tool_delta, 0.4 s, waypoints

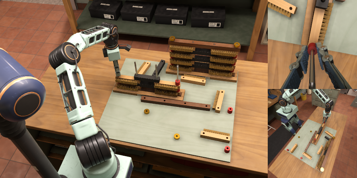R -217 1159 1123, 0 100 0, 18 0 -98, 21. Base. Camera 2131, -8 76 65, 99 11 0

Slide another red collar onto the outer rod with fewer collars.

R500500507500500500512 B500500500
